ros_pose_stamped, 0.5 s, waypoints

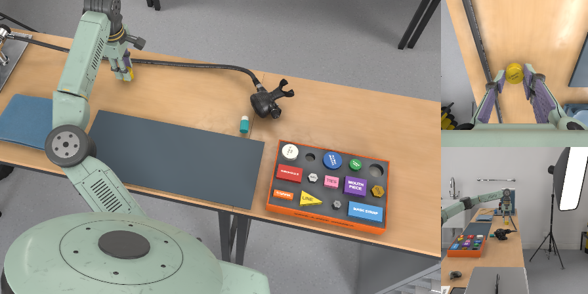R 771 318 40, 0 0 -100, -100 1 0, 34. Camera 88 -147 1000, 45 12 -89, 22 -98 -2
pose: {position: {x: 0.7706, y: 0.3176, z: 0.0397}, orientation: {x: -0.703, y: 0.711, z: 0.002, w: 0.000}}
gripper: {position: 0.0344}

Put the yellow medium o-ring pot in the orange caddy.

pose: {position: {x: 0.7704, y: 0.3178, z: 0.0700}, orientation: {x: -0.703, y: 0.711, z: 0.001, w: 0.000}}
gripper: {position: 0.0265}
